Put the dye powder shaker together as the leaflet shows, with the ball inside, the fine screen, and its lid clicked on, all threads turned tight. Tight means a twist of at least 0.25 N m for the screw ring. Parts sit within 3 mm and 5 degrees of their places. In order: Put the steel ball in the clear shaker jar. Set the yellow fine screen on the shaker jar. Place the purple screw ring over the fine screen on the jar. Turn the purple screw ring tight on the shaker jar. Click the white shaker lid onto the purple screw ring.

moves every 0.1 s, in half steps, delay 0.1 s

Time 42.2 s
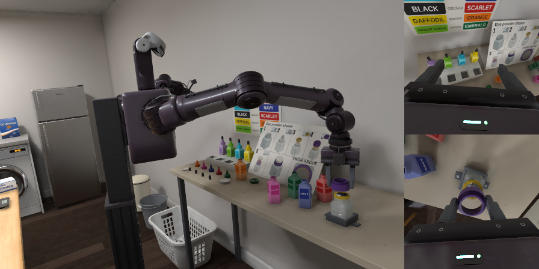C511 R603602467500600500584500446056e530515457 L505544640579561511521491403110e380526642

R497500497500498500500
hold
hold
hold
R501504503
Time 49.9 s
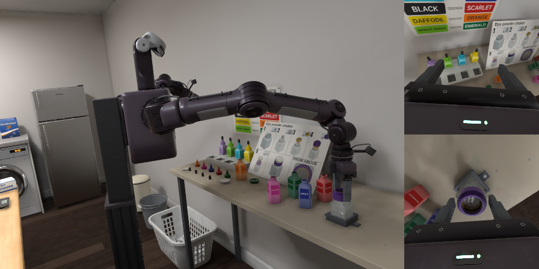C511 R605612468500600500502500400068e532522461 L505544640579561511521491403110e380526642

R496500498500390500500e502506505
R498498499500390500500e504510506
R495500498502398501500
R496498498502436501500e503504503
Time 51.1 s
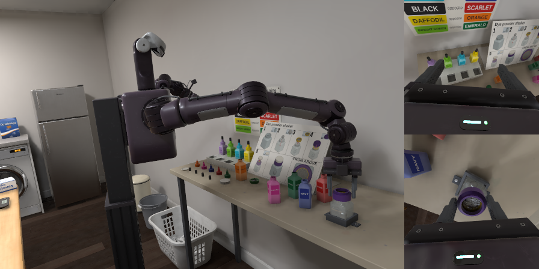C511 R605612469500600500591500458056e532522461 L505544640579561511521491403110e380526642

hold
hold
R496498498500546500490
R496498498500594500500
R496500498500610500500
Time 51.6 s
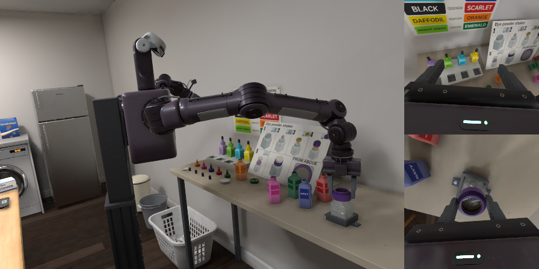C511 R605612469500600500578500437056e533523461 L505544640579561511521491403110e380526642

R496500498500608500500
R496500500500610500500
R496500500500610500500e504506506
R496500500500610500500
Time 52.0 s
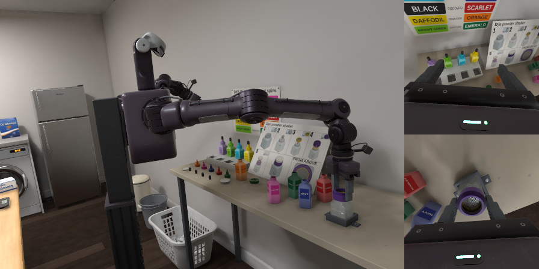C511 R605612469500600500506500400055e533527461 L505544640579561511521491403110e380526642

R496500500500610500500e505502504
R496500500500610500500
R496500500500608500500e501502507
R496500500500610500500
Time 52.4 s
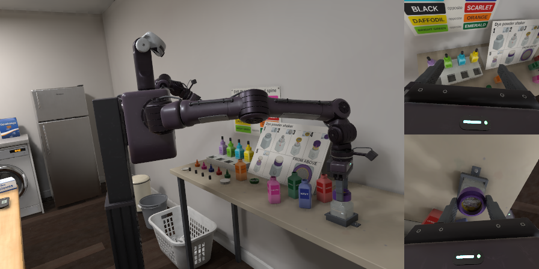C511 R605612468500600500430500429055e533527461 L505544640579561511521491403110e380526642

R496500500500610500500e501500507
R496500500500610500500
R497500501500610500500e504504511
R497500501500610500500
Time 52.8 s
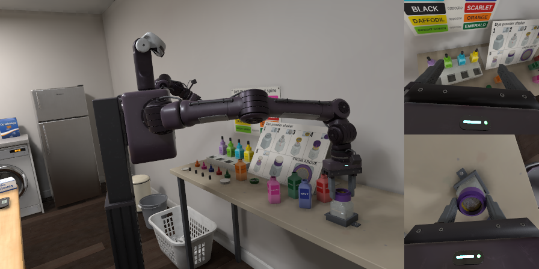C511 R605612468500600500400500504055e533527461 L505544640579561511521491403110e380526642

R497500501501610498500e501500503
R497500501501610498500e500496500 Le502492501
R497500501503610499500
R497500501503610499500e501506503
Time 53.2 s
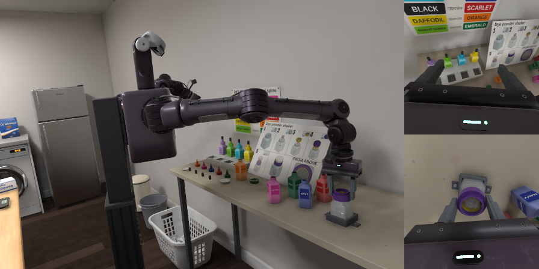C511 R605612469500600499436500576055e533527461 L505544640579561511521491403110e380525642

R498500499500610500500e504498506 Le504496506
R498500499500608500500
R498500499501610498500e499506502
R498500499501610498500e500502500
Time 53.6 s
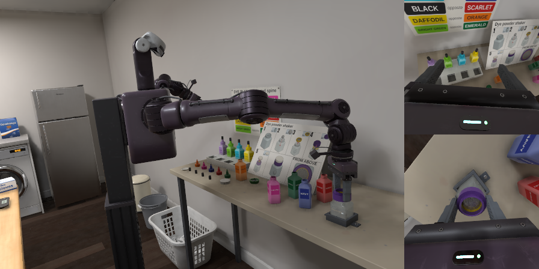C511 R605612469500600499513501599055e533528462 L505544641579561511521491403110e380526642

R498500499501602498500
R498498499501564498500
R498498499501522498500
hold
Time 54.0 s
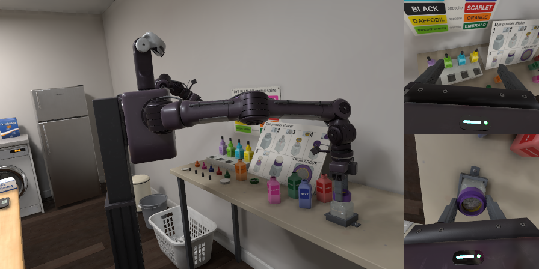C511 R605612469500600500566500575055e533529461 L505544640579561511521491403110e380526642

hold
R498498499500500500512
hold
hold
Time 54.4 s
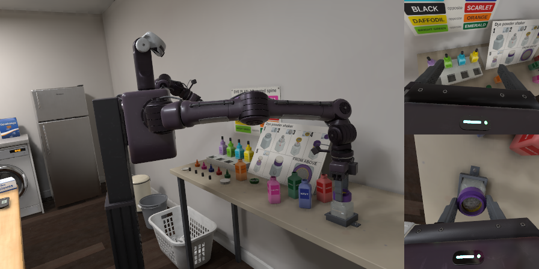C511 R605612469499600500566501575055e533529462 L505544640579561511521491403110e380526642

hold
hold
hold
R494498499501476498500
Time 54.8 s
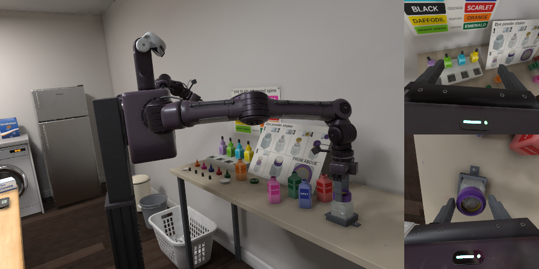C511 R606612469500600500566500575067e533529462 L505544640579561511521491403110e380526642

R494500499500432500500e497484501
R496500498500400500500
R497498501500390500500
R496498498500392500500
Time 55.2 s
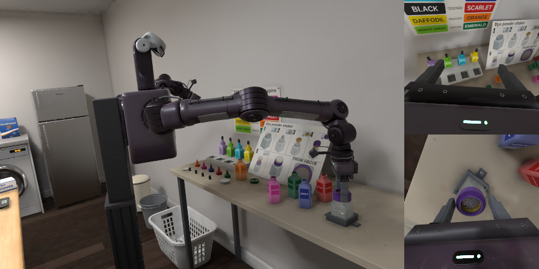C511 R605612469500600500517500598067e533526461 L505544640579561511521491403110e380526642

R496498498500392500500
R496498498500390500500
R496498498500390500500e502498505
R496498498500390500500e502510510
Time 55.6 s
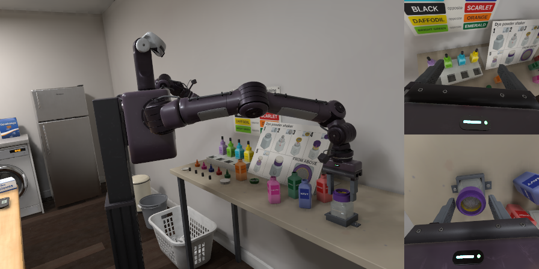C511 R605612469500600500439500579067e532522460 L505544640579561511521491403110e380526642

R497500497500392500500
R496500498500390500500e502502505
R496498500500390500500
R496498498500390500500e502506510
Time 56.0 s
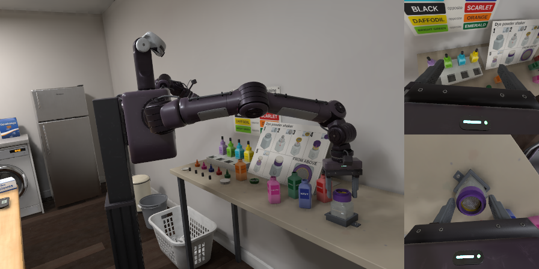C511 R605612469500600500400500508067e532523460 L505544640579561511521491403110e380526642

R498498499500390500500
R496500498500392500500e503506503
R497498501501390498500e500510504
R496498498500390500500
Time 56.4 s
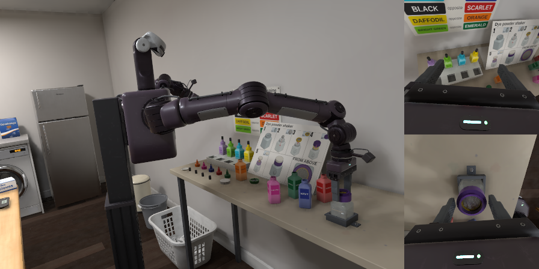C511 R605612469500600500427500432067e532522461 L505544640579561511521491403110e380526642

R496498498500390500500e502504510
R498498499500390500500
R496500498500392500500e502504505
R496498500500390500500e502504501
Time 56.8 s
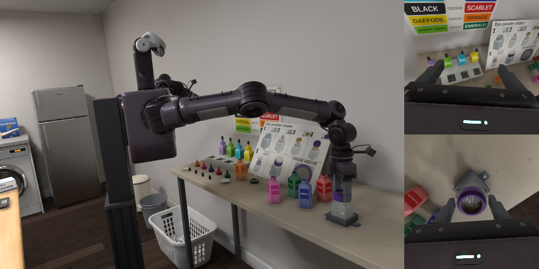C511 R605612468500600500501500400067e532522461 L505544640579561511521491403110e380526642

R496498498500390500500e502506505
R498498499500390500500e504506506
R496500498500390500500
R496500498500416500500e502506505
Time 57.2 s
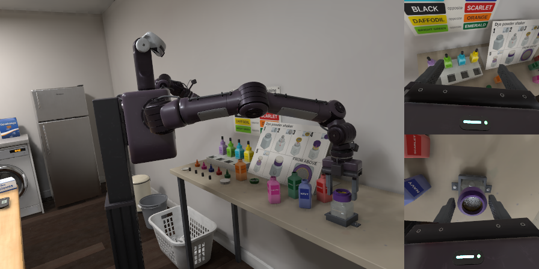C511 R605612469500600500575500434067e532523460 L505544640579561511521491403110e380526642

R496498498500460500500
R496500498
hold
R496498500502500501480
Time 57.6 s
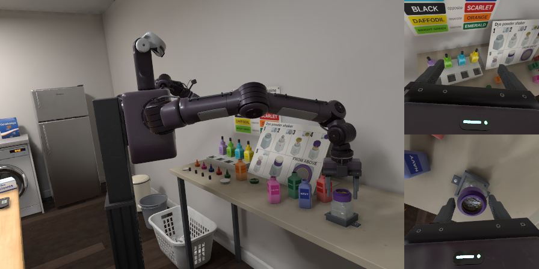C511 R605612469500600500590500457067e532523460 L505544640579561511521491403110e380526642

hold
hold
hold
hold
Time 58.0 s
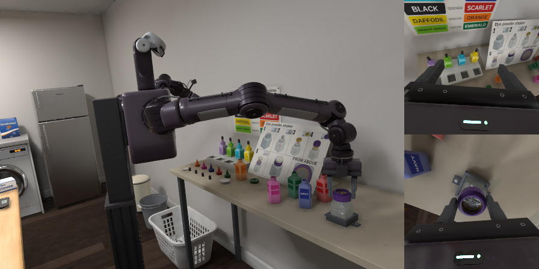C511 R605612469500600500591500457056e532523460 L505544640579561511521491403110e380526642

hold
hold
hold
R498500499500542500500
R498500499498584499500
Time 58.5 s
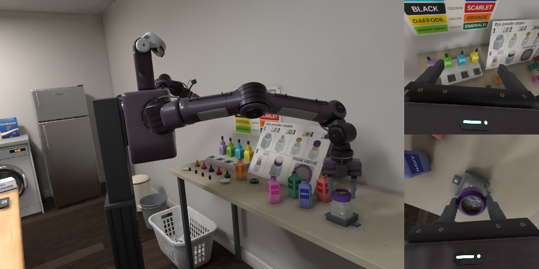C511 R605612469500600500589500454056e532523460 L505544640579561511521491403110e380526642

R496500498500600500500
R496500498501600498500
R496500498500600500500
R496500498500600500500e504512511
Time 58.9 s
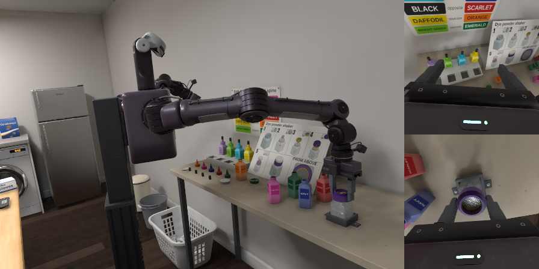C511 R605612469500600500534500406056e533526460 L505544640579561511521491403110e380526642

R496500500500600500500e502502505
R496500500500600500500
R496500500500600500500e500506509
R496500500500600500500e501502507
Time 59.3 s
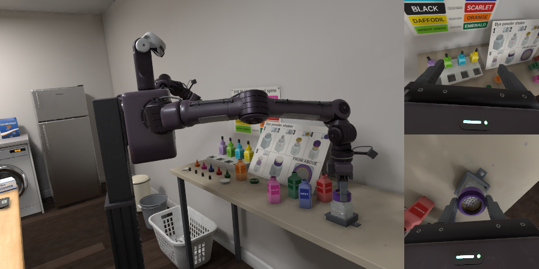C511 R605612469500600500459500409056e533528461 L505544640579561511521491403110e380526642

R496500500500600500500e501498507
R496500500500600500500
R496500500500600500500e500504509
R496500500500600500500
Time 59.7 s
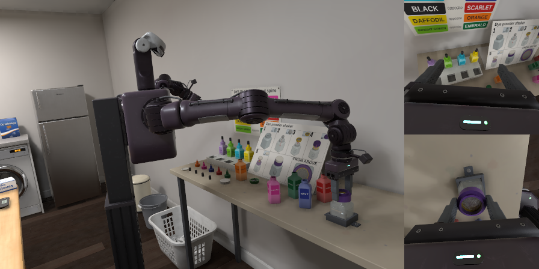C511 R605612468500600500408500462056e533528460 L505544640579561511521491403110e380526642

R496500500502600501500e502504510
R497500501502600501500e505498509
R497500501500600500500
R497500501500600500500e502508510
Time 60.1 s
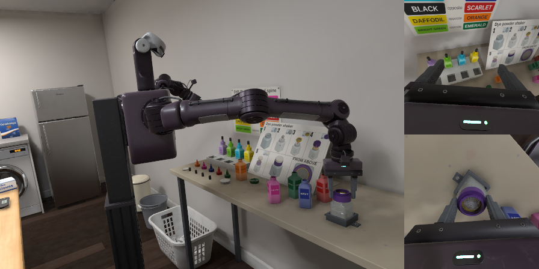C511 R605612468500600500406500535056e533527461 L505544640579561511521491403110e380526642

R497500501501600498500e499500502
R496500500501600498500
R496500498503600499500e501506503
R498500499503598499500e502502505
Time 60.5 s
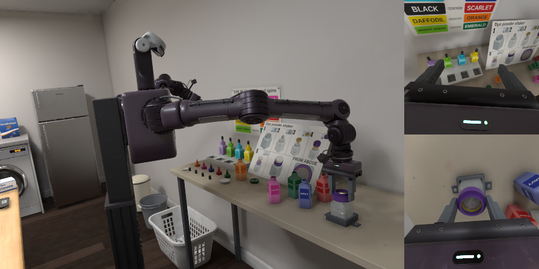C511 R605613469500600499457501590056e533528461 L505544640579561511521491403110e380526642

R497500501500584500500
R497500501500568500500e506502507
R497500501501560498500
R498500499503560499500
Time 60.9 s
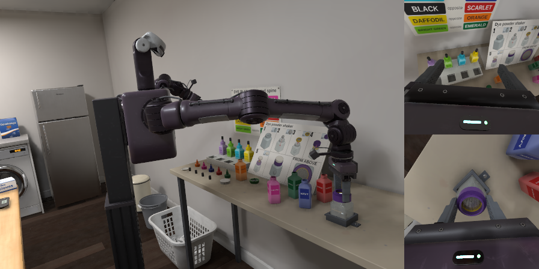C511 R605613469500600499514501599056e533528461 L505544640579561511521491403110e380526642

R496500498502564501500e502502510
R496500500500562500500
R493498501500540500500
hold
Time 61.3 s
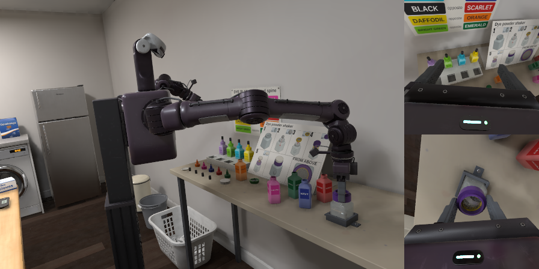C511 R605613468500600499552500586056e533528461 L505544640579561511521491403110e380527643

hold
R498498499500506500521
hold
hold
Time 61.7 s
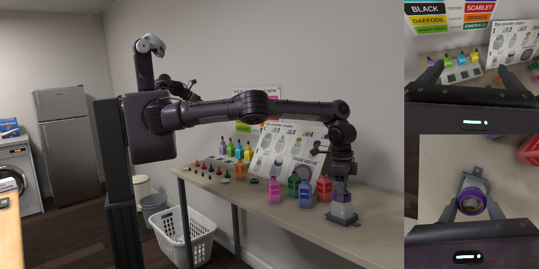C511 R605613469500600500554501584056e533528461 L505544640579561511521491403110e380527643

hold
hold
R496500500
R494500499501494498500
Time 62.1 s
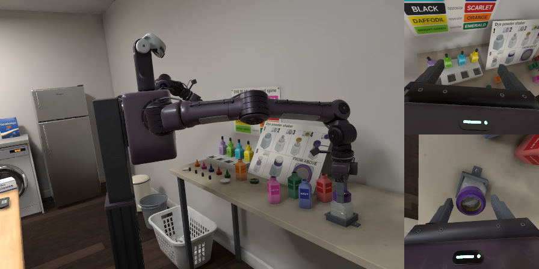C511 R605613469500600500556500583077e533528462 L505544640579561511521491403110e380527643

R496498498501458498500
R497498497500420500500
R496498500500402500500
R497498501500398500500e501480507
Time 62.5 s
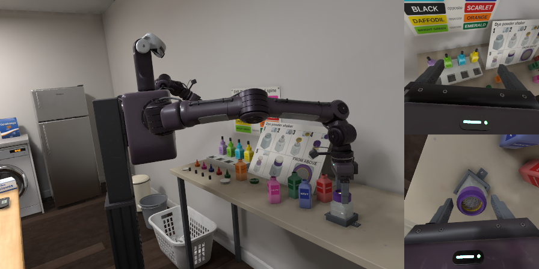C511 R605613469500600500518500598077e533527460 L505544640579561511521491403110e380527642

R496498498500400500500
R496498498500400500500
R496500498500400500500e503504508
R496498498500400500500
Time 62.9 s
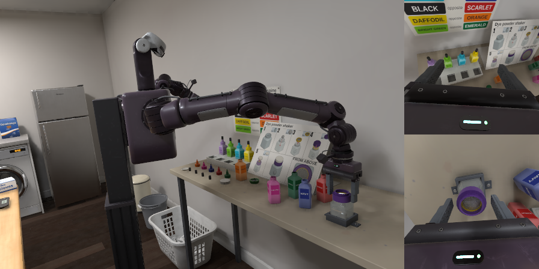C511 R605613469500600500444500583077e532523460 L505544640579561511521491403110e380526642

R496500498500400500500e502502505
R497500501500398500500e504508506
R496498498500398500500
R496498498500400500500e503504508
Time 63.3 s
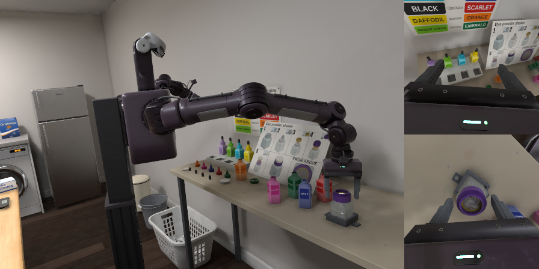C511 R605613469500600500402500521077e532523460 L505544640579561511521491403110e380526642

R498498499500400500500e505508504
R496494498500406500500e504504502
R494470504501436498500
R489446510501470498500
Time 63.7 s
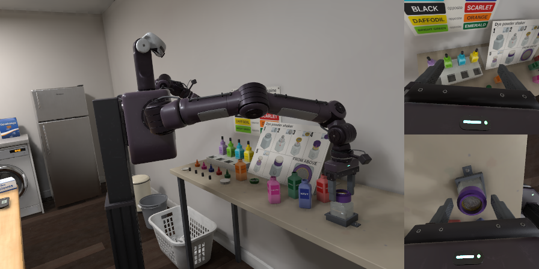C511 R605612469500600500412500453077e532523460 L505544640579561511521491403110e380526642

R467432534503474497500
R445430563507462494500
R430452582506454492500
R420478594506452492500
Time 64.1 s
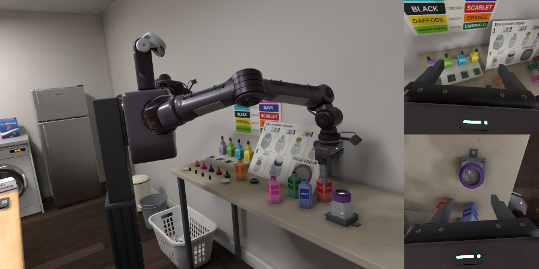C511 R597598479503600504427505432077e528513451 L505544640579561511521491403110e380526642

R420494600506450492500
R420498600504450491500e489488486
R418500599505450489500e494488495
R418498599507452490500e497490501
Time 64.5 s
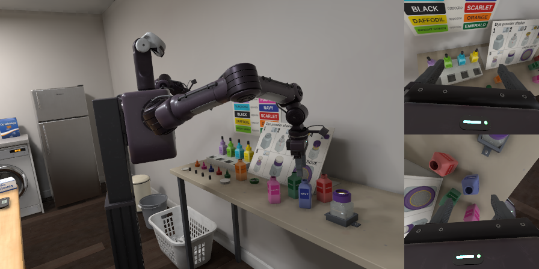C511 R580596501508599509458512410077e523509444 L505544640579561511521491403110e380526642

R418498599507452490500
R416500598505450489500
R418504599505450489500
R421510598505452489500e517492545
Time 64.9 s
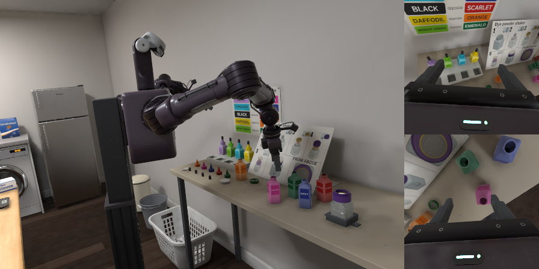C511 R562596523512598517496517402077e523507445 L505544640579561511521491403110e380526642

R421520596503452488500
R420526594502450486500
R421536592503452484500
R425542589502452481500
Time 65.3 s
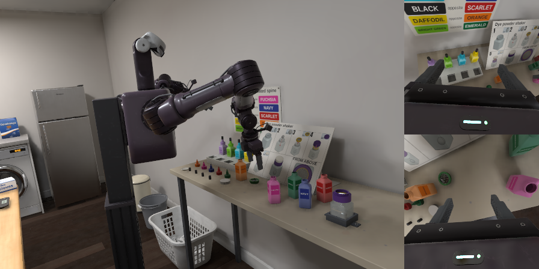C511 R545601544515596523534517407077e528506457 L505544641579561511521491403110e380526642

R427548588502452481500e517514598
R427550588502454481500e511516602
R428552586502454481500e505526605
R429552584502454481500e498528602
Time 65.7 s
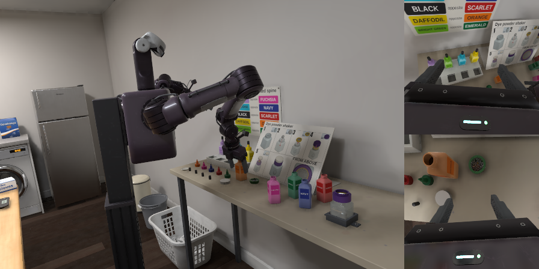C511 R529613564519594530566510426077e532509478 L505544641579561511521491403110e380526642

R436546574501460483500
R446536561502466486500
R462524544502476490500
R476516524501486494500
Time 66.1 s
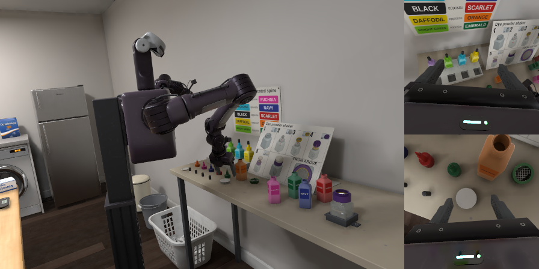C511 R516622580520591536586502448077e530515499 L505544641579561511521491403110e380526642

R489506510
R497500501500498500500
R499498497
hold
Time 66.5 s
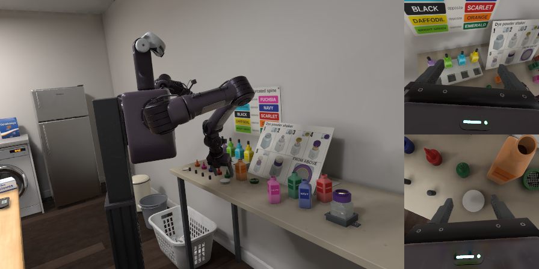C511 R514624583520591537588500452077e529517503 L505544641579561511521491403110e380526643

hold
hold
hold
R502500496
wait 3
